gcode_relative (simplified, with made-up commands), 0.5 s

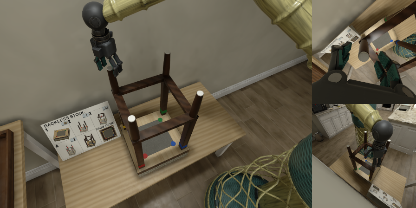R 936 -367 661, 1 0 -100, -92 39 -1, 74. Base. Camera 688 198 1181, 4 -59 -80, -100 -8 1

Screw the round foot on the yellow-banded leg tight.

G91 G1 X-54.5 Y8.8 Z56.9 A-2.3 B-12.5 C0.4 S97.4
